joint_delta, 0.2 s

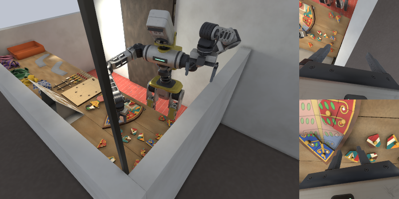R joints 78 26 -98 81 -99 75 -129, 487 -113 79, 0 0 -100, -11 99 0, 46. L joints -13 138 35 80 136 -108 19, 377 339 539, 0 0 -100, 0 100 0, 110. Torso joints 469. Base. Camera 1062 454 960, -65 -37 -66, -49 87 -1

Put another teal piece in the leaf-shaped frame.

R496419515314531502345500 B500500500
